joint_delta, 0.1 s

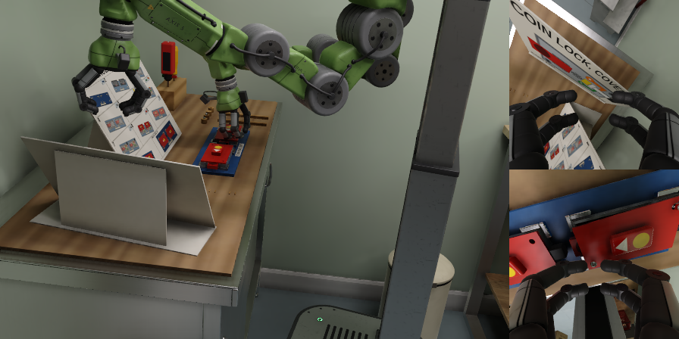R joints -31 1 90 5 126 144 -116, 435 24 50, -24 -10 -97, 1 -100 10, 16, tips 18 -16 131, 18 16 131, -18 16 131, -18 -16 131. L joints 39 40 70 12 118 150 -60, 522 559 265, 11 9 -99, 75 65 14, 45, tips 18 31 131, 18 -30 131, -18 -30 131, -18 29 130. Torso joints 739. Base. Camera -54 1448 621, 26 -87 -41, -95 -32 6

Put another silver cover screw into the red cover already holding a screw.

R498493504505500497504489t500506500i500495500m500495500r500505500 L500500500500500500500499t500499500i500500500m500501499r500500500 B500500500
